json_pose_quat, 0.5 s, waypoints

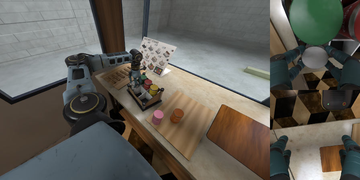R 343 -328 334, 0 0 -100, 0 100 0, 112, tips 19 -66 131, 19 66 131, -19 66 131, -19 -66 131. L 404 503 100, -1 1 -100, -8 -100 -1, 39, tips 19 27 130, 19 -27 131, -19 -27 130, -19 28 130. Base. Head 55 45. Camera 99 68 561, 40 58 -71, 82 -57 0
{"right": {"position": [0.343, -0.328, 0.334], "rotation": [0.001, 0.000, -1.000, 0.000], "gripper": 0.112, "thumb": [0.019, -0.066, 0.131], "index": [0.019, 0.066, 0.131], "middle": [-0.019, 0.066, 0.131], "ring": [-0.019, -0.066, 0.131]}, "left": {"position": [0.404, 0.503, 0.100], "rotation": [0.005, -0.999, 0.039, 0.006], "gripper": 0.039, "thumb": [0.019, 0.027, 0.130], "index": [0.019, -0.027, 0.131], "middle": [-0.019, -0.027, 0.130], "ring": [-0.019, 0.028, 0.130]}, "base": [0.000, 0.000, 0.000], "head": [0.961, 0.786]}

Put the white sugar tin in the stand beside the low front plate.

{"right": {"position": [0.343, -0.329, 0.333], "rotation": [0.000, 0.000, -1.000, 0.000]}, "left": {"position": [0.403, 0.503, 0.097], "rotation": [0.000, -0.999, 0.035, 0.002], "gripper": 0.043, "thumb": [0.019, 0.031, 0.130], "index": [0.019, -0.031, 0.131], "middle": [-0.019, -0.030, 0.130], "ring": [-0.019, 0.031, 0.130]}, "base": [0.000, 0.000, 0.001], "head": [0.954, 0.786]}
